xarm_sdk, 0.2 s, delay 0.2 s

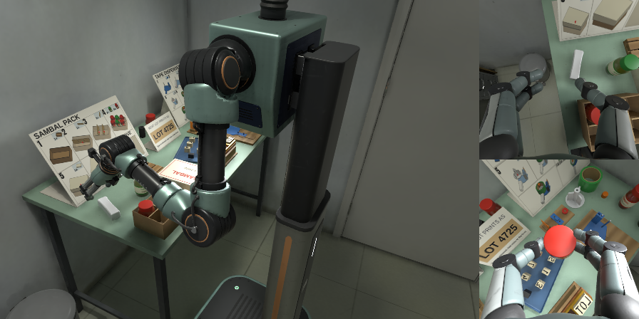R 534 -459 215, 49 -42 -76, -65 -76 0, 40, tips 0 -28 145, 12 28 146, -12 29 146. L 461 263 185, 57 -8 -82, -14 -99 0, 50, tips 0 34 145, 12 -33 147, -12 -33 147. Base. Camera -295 794 847, 39 -75 -54, -87 -49 6
right.set_servo_cartesian([534.3, -458.9, 215.3, 179.6, -40.4, -40.1])
right.set_gripper_position(269)
right.move_thumb(0.0, -28.2, 145.1)
right.move_index(11.5, 28.1, 146.3)
right.move_middle(-11.5, 29.3, 146.3)
left.set_servo_cartesian([461.3, 263.2, 185.5, -179.8, -35.0, -8.0])
left.set_gripper_position(334)
left.move_thumb(0.0, 33.7, 145.3)
left.move_index(11.5, -32.7, 146.5)
left.move_middle(-11.5, -33.2, 146.6)
base.move(0.0, 0.0, 0.0)

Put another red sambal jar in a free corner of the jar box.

right.set_servo_cartesian([533.9, -458.9, 215.8, 179.7, -40.3, -40.2])
right.set_gripper_position(169)
right.move_thumb(0.0, -5.0, 137.3)
right.move_index(11.5, 9.4, 140.5)
right.move_middle(-11.5, 9.9, 140.6)
left.set_servo_cartesian([461.0, 263.2, 185.8, -179.7, -35.0, -8.1])
left.set_gripper_position(337)
left.move_thumb(0.0, 33.9, 145.3)
left.move_index(11.5, -32.4, 146.5)
left.move_middle(-11.5, -33.6, 146.6)
base.move(-22.5, 101.1, 0.1)
